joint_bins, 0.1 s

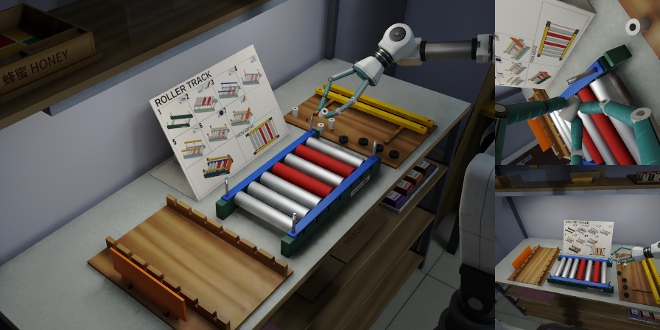R joints 98 79 -105 95 -38 51 -28, 585 -256 954, 31 74 -60, -84 -8 -53, 17, tips 0 -23 201, 8 5 200, -12 6 200. Torso joints 280. Base. Camera -110 938 1815, 51 -61 -61, -77 -64 -1

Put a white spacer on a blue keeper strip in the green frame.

126 126 127 127 139 125 148 20 128 128 128 128 128 128 128 128 128 128 128 128 128
